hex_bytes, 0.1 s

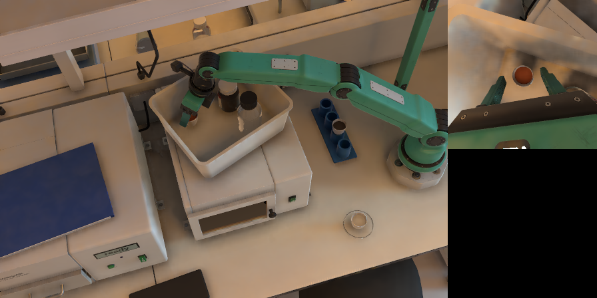R -187 1198 839, -34 94 2, 38 12 92, 72. Camera 1478, -7 86 51, 100 8 0

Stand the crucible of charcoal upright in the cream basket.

8038396FB7F880481B57D
